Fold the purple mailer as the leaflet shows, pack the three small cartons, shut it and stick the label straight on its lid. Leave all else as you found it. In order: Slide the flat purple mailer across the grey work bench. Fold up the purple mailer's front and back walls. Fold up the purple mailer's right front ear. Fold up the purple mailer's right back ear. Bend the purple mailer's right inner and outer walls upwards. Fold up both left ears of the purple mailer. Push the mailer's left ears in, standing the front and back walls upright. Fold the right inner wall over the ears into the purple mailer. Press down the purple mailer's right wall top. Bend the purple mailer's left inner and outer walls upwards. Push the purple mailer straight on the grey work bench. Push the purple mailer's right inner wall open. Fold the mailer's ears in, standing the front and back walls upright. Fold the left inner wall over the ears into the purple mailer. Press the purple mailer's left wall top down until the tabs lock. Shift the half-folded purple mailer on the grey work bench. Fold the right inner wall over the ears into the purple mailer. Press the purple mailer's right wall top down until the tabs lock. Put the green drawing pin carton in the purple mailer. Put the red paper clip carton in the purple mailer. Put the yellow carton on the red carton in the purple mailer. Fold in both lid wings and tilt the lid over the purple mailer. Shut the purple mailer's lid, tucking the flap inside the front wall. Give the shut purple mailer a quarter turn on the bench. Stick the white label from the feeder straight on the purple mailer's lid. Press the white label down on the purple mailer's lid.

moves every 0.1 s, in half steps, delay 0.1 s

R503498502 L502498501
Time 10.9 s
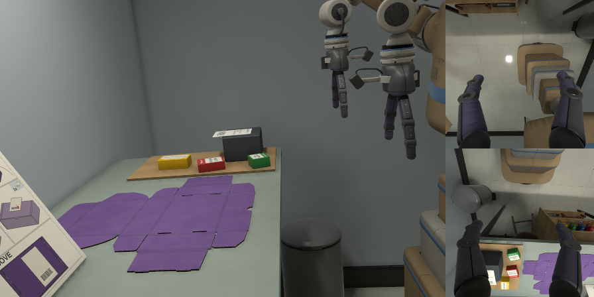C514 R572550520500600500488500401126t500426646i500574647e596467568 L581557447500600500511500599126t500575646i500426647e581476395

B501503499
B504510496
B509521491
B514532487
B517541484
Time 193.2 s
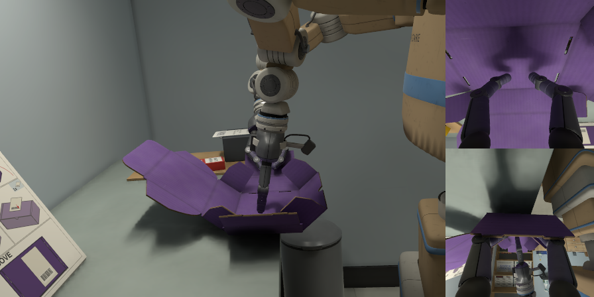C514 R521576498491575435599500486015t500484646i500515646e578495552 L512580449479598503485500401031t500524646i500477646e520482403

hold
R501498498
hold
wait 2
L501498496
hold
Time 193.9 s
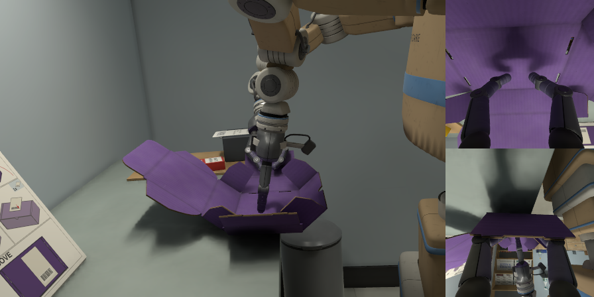C514 R521576497491574434599500486015t500484646i500515646e578495552 L513580450479598503485500401031t500524646i500477646e520482403

L501498496
hold
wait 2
R500470488504502501500
R500444478511504498500t500494500i500506501
R499436476510516488500t500482500i500518501
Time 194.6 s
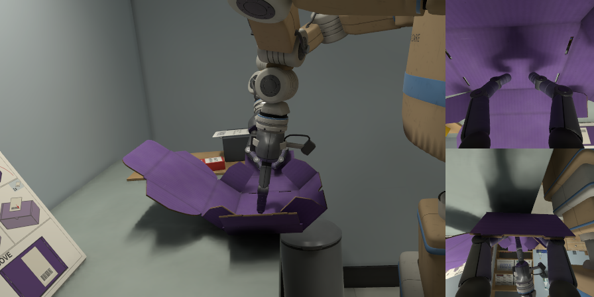C514 R520573496490576435599500485015t500484646i500515646e579492552 L512581449479598503485500401031t500524646i500477646e520482403

R498446477506532476500t500471500i500529500
R498460484501546465500t500464500i500537500
R500468488498556458500i500529499
R502474489498558456500t500485499
R502476489498558456500i500507499e490490493
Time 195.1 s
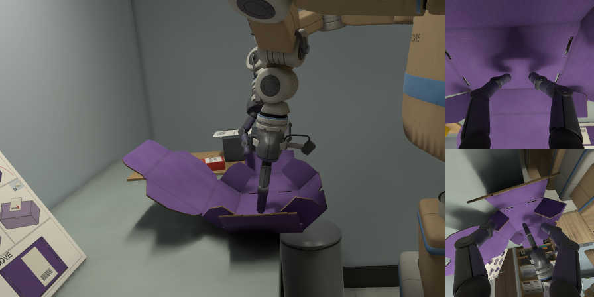C514 R520563493490580441587479456088t500447647i500551648e578488552 L512581449479598503485500401031t500524646i500477646e520482403

R502476489498560456500
R502478489498560456500
R501482491497562457500
R501486491497562457500
R503490492497562457500
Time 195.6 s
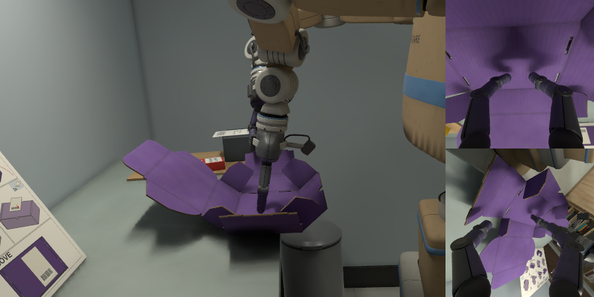C514 R520558491491583445539452421099t500442646i500558647e577487551 L512581449479598503485500401031t500524646i500477646e520482403

R501492491496562459500
R501492491496564459500
R502494489496562459500
R501494491496562459500
R501494491496562459500e489502491
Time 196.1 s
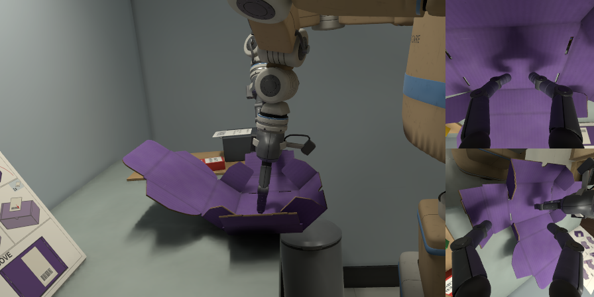C514 R520556489491584447473447420099t500442646i500558647e576489550 L512581449479598503485500401031t500524646i500477646e520482403

R500496493496564459500e491500492
R500496493496564462500
R500498493495562461500
R500498493494562462500
R502498494495564461500
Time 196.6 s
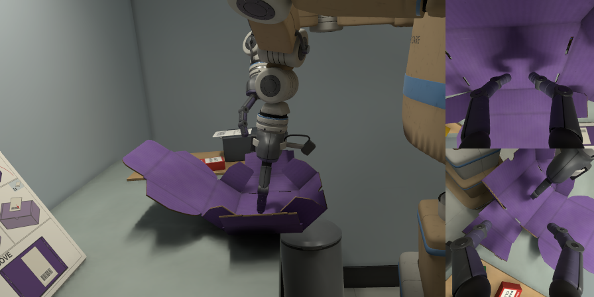C514 R520556488492585448419464454099t500442646i500558647e574490549 L512581449479598503485500401031t500524646i500477646e520482403

R503498495495562461500
R502498494495554468500
R500498493496546473500
R501498496499532480500
R502498497499522487500
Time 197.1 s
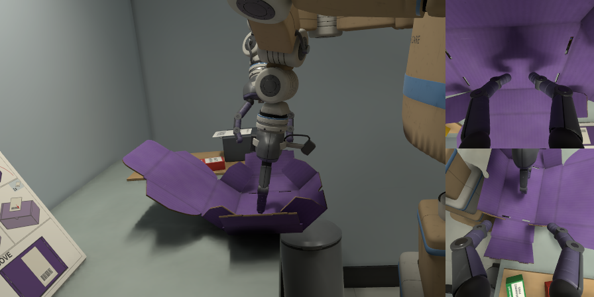C514 R519556487492585448400492503099t500442646i500558647e573494548 L512581449479598503485500401031t500524646i500477646e520482403

R502498497498514492500
hold
hold
R502498497500502500500
hold
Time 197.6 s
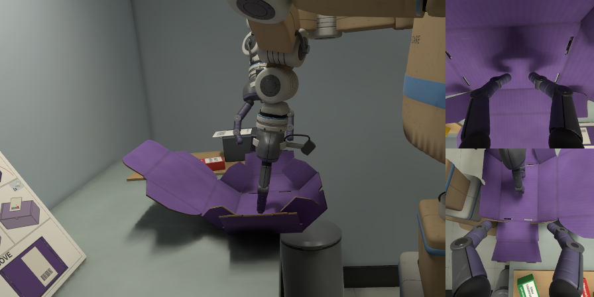C514 R519556487492585448401500514099t500442646i500558647e573495548 L512581449479598503485500401031t500524646i500477646e520482403

R501496498500500500500
R501496498
hold
Rt500494500i500506500
Rt500485500i500518499
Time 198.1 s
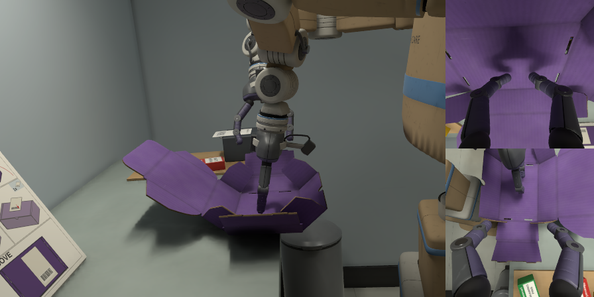C514 R519556487492585447401500515099t500442646i500558647e573495548 L512581449479598503485500401031t500524646i500477646e520482403

Rt500473493i500529491
Rt500465483i500537483
Rt500471481i500529483
hold
hold
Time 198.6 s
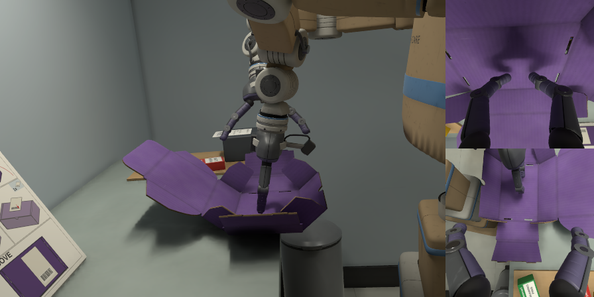C514 R519556487492585447401500515126t500402630i500598632e573495548 L512581449479598503485500401031t500524646i500477646e520482403

hold
hold
R503522492 L502502497
R502546487 L501506496
R500558486 L501510496
R500556486497500501500 L501510496
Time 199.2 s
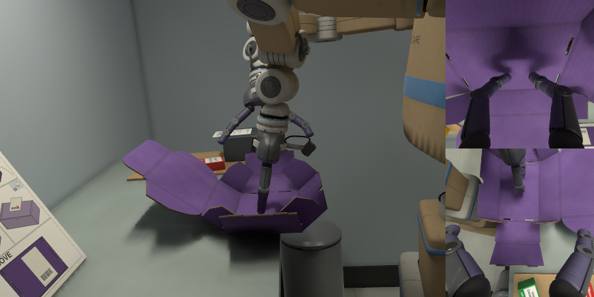C514 R519561486492585447401500515126t500398626i500602629e573498547 L512581449479598503485500401031t500524646i500477646e520483403

R502552487e500528493 L503508495
R503548492499500502500 L502506497
R502544494 L502504497
R501542496498500503500 L502506497
R499538497 L501510498
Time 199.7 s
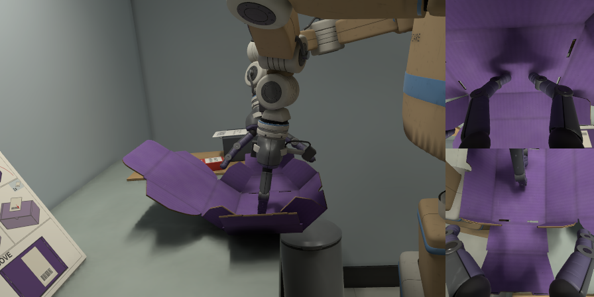C514 R519575484492584446401500514126t500398626i500602629e572505545 L512583449479598503486500401031t500524646i500477646e519484403

R500538500498500503500 L501512498
R499534497498500503500 Lt500499500
R501534496495500504500 L502512497t500497500i500503500
R498526489492500505500 Lt500493498i500509498
R497518483488502504500 Lt500489497i500516496
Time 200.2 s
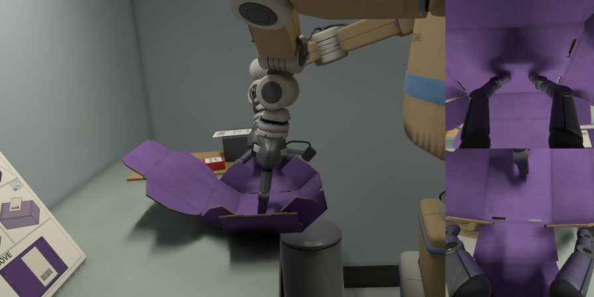C514 R519585483490582444401498514126t500398626i500602629e573512545 L512584449479598502486499401031t500524646i500477646e520484404

R497508479488500504500 Lt500487496i500518494
R499502480489500502500 Li500512496
R499498483492500502500 Lt500506503i500488504
R502496487493500500500 Lt500512505
R502496489494500501500 Lt500514506
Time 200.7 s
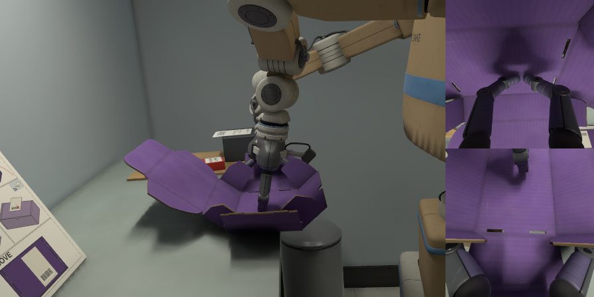C514 R518588479488576436401497515126t500398626i500603628e574516544 L512584448479598502485499401006t500514642i500492642e520485404

Lt500513505i500489503
R501496491 Lt500514504i500490503
Rt500501500 Lt500514504i500490503
Ri500499501 Lt500514504i500490503
Lt500514504
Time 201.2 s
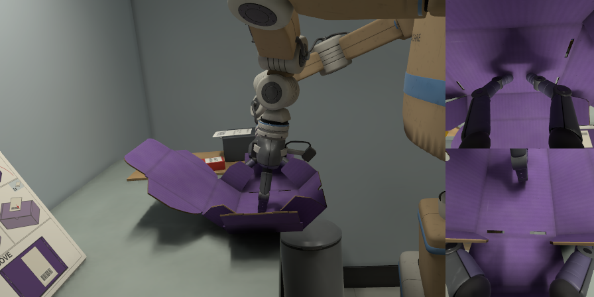C514 R518588479488574434401497515126t500399626i500603628e575517544 L512584449479598503485500401023t500520645i500481645e519484404

L502506494t500515504i500489503
L502484497t500516504
Rt500499499 L501458496t500506502i500497501
L486438477507498497500t500488497i500511497
L472432451513498494500t500475493i500525492
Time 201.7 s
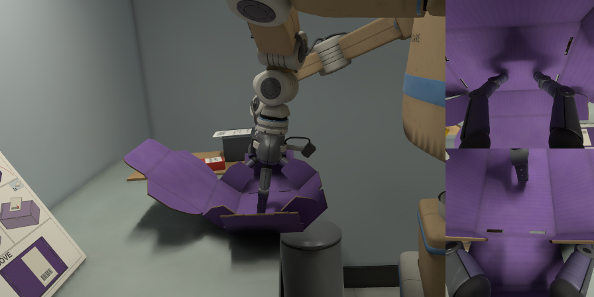C514 R517588478488574434401497515126t500400627i500602629e575517544 L512578449479598503485500401042t500531648i500473648e518479400

Rt500499499 L458442425518500490500t500494498i500504499e454460377
L448448411519502489500t500502500e459466354
L446454407520504487500e471480343
L444458406520506487500t500503501e486494343
L438474409522514488500e497514355
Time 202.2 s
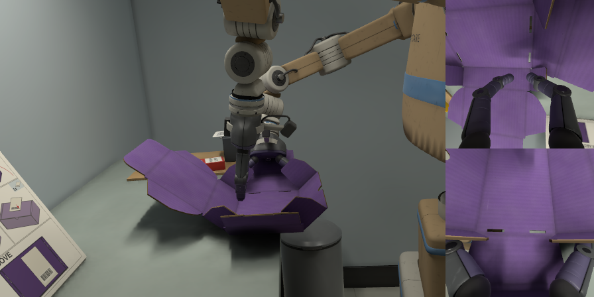C514 R518588478488574434401497515126t500400627i500602629e575517544 L502566432487597518485516402024t500521646i500481646e510472371

L434494421521522490500e504524383
L443524444515522491500
L457544467510518495500
L478560490507512497500
L496560507
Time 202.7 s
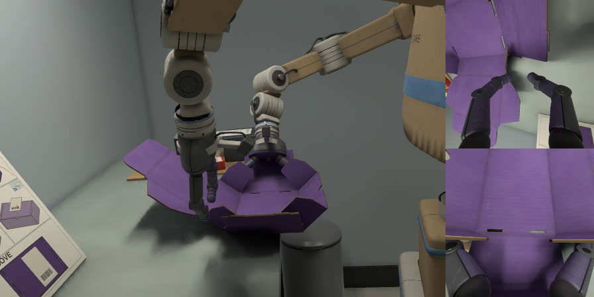C514 R518588478488575435401497515126t500400627i500602629e575517544 L487568415500594534473533410026t500522646i500479646e510478345

R503498499 L510534518498500503500
L519504526492500505500t500504500i500496500
L524484532490500505500
L526478536485498505500t500506500i500493500
L524484540485496505500i500493500
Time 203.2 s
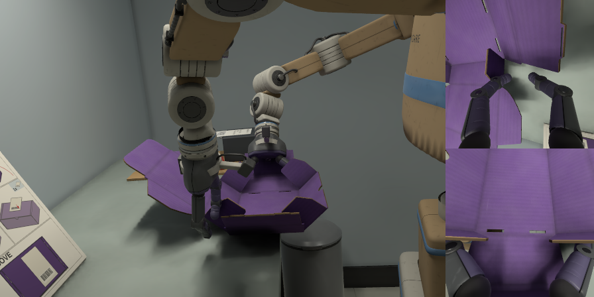C514 R517588478488575435401497515126t500400627i500602629e575517544 L488575419499595531470530409031t500524646i500477646e508482352

L522492543488492504500t500503500
L517504544491488503500i500495501e500498569
L512514541493484503500e502504563
L506524538494482501500
L506528530494480501500t500496500i500503500
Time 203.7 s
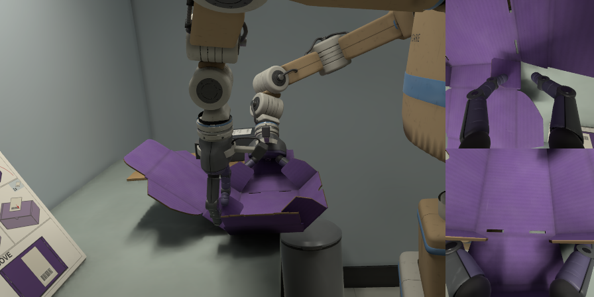C514 R518588478488575434401497515126t500400627i500602629e575517544 L493575430494598521477520405042t500529646i500471647e508480368

Ri500500499 L518514516495486504500i500505500
L537502502496494507500t500499500i500501500
L545494508495498508500t500492498i500513497
L548496522495500508500t500487496i500519494
Ri500504497 L545496534495500508500t500481493i500526490
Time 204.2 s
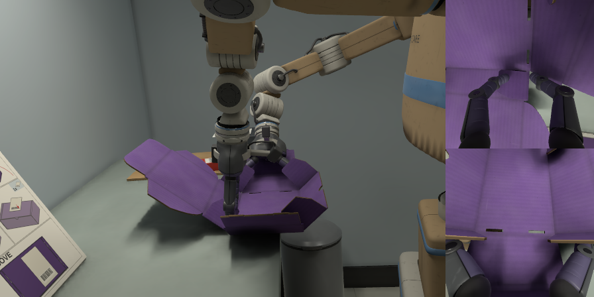C514 R518588478488575434401497515126t500400627i500599631e575517544 L498578434489598516487514402034t500525646i500475646e508482376

L544500538493500507500t500504501i500495502
L540502541490498508500i500486505
Ri500501499 L536506540488500507500t500513505i500483507
L531506537490500505500t500505502i500492502
L524506530492500505500
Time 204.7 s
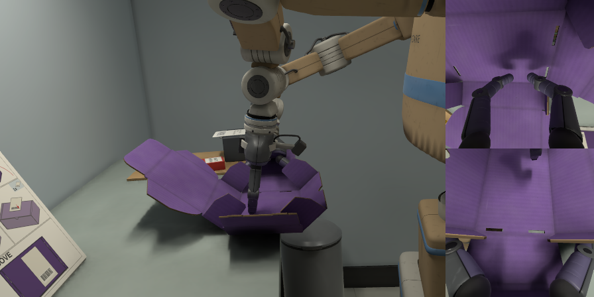C514 R518588478488574434401497515126t500400627i500602629e575517544 L509579445482598507486505401029t500523646i500478647e515483396

L517504521494500506500
L513502513495500504500
L508500505
L504500501
L503500499500500500500
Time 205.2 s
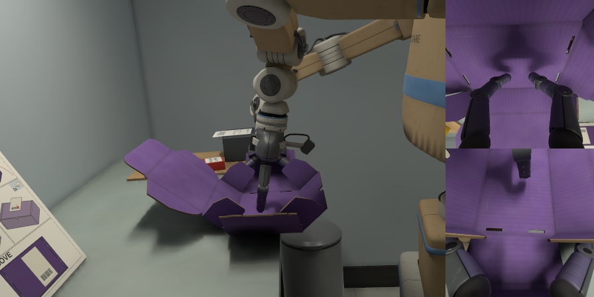C514 R518588478488574434401497515126t500400627i500601629e575517544 L512580450479598503486500401031t500524646i500477646e519484403

hold
hold
hold
L502506494
R503496499 L501514491e498506499
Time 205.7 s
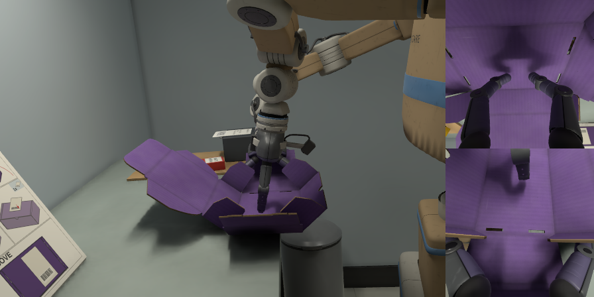C514 R518588478488574434401497515126t500400627i500601629e575517544 L513581450479598503486500401031t500524646i500477646e519485403

Re497494498 L501520491500502500500
R503494499 L501518491
R503486495498500499500 L502512494
R503480492498500496500
R501472491495500497500 Lt500498500i500504500
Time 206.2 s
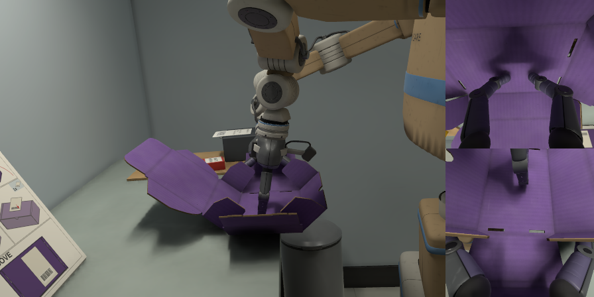C514 R518587478488574434401498515126t500400627i500601629e575516544 L512584449479598503485500401031t500523646i500476646e519485403

R502468489491498499500t500498499 Lt500492498i500512497
R504466491487498501500i500502499 Lt500487496i500520494
R504466491484498502500t500501501i500499501 Lt500485495i500522493
R504476493487500501500t500505504i500493505 Lt500504502i500493503
R502484497492500502500t500511508i500482513 Lt500510504
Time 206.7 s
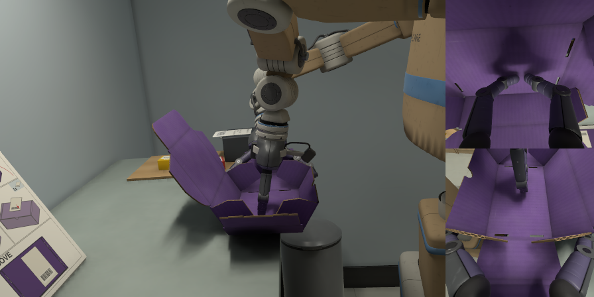C514 R519580477489568427401500515126t500399627i500603628e576516546 L512584448479598502486499401003t500513642i500494641e519486403

Rt500519512i500468518 Lt500514506
R499492497496498502500t500527513i500455518 Lt500513505i500488504
R502494497494498501500t500522510i500462514 Lt500513504i500489503
R502498497494498501500t500512505i500479507 Lt500512504i500489503
R504498498t500496498i500506498 Lt500513504i500489503
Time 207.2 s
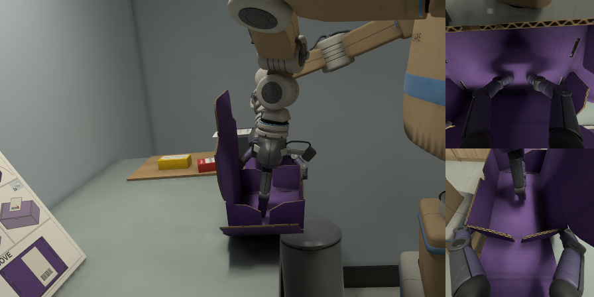C514 R518578478488564424401500515126t500421639i500572645e578516547 L513584449479598502485499401021t500520645i500482645e519486403

R504498498496500499500t500497500i500508498 Lt500513504i500488503
R504498498494500501500t500495499i500509497 Lt500514504
R503496499494500501500t500500502i500503500 Lt500515503i500488502
R502494501t500499500i500501500 L502512494t500515503i500489502
R500494500496500502500i500501500 Li500490502
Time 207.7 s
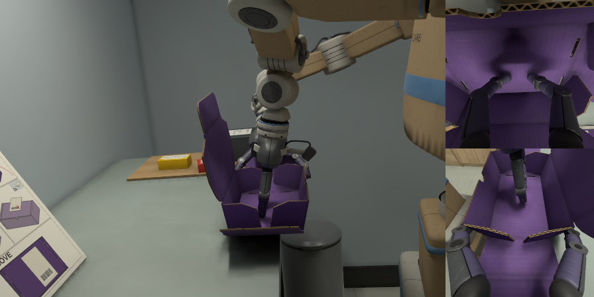C514 R519578478488560421401500515126t500414638i500585641e579517548 L513584449479598503485500401029t500522646i500477646e519485403

R500494500494500501500t500500499i500499500 Lt500514503
R502494501494500501500t500503501i500496502 L502512494
R502492501494500501500t500504502i500494503 Li500493503
Rt500501501i500485507
R503494499496500499500t500511506i500468511 Lt500510503i500495503
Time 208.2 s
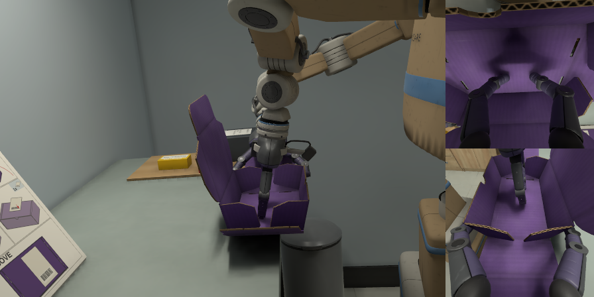C514 R519578478487557419401500515126t500414638i500585641e580518548 L513583449479598503485500401035t500526646i500475646e519485403

R503494499494500501500t500524509i500449510
R503496499494498501500t500533510i500442506 Lt500509502i500495502
R504498498t500524507i500454504
R505498496498498499500t500521507i500462505 Lt500508502i500495502
Rt500512505i500475505 Lt500507502
